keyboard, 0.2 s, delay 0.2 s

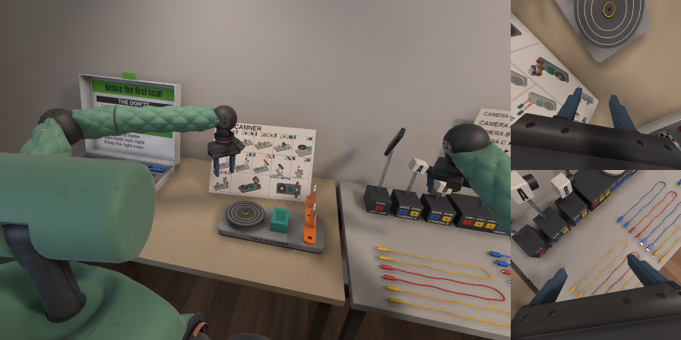R 595 424 646, 41 88 24, 71 -14 -69, 110. L -86 533 897, 1 100 0, -86 1 -52, 50. Base. Camera 679, 3 50 86, 100 -6 0

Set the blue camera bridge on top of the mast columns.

L> a42 f9 w22 q5
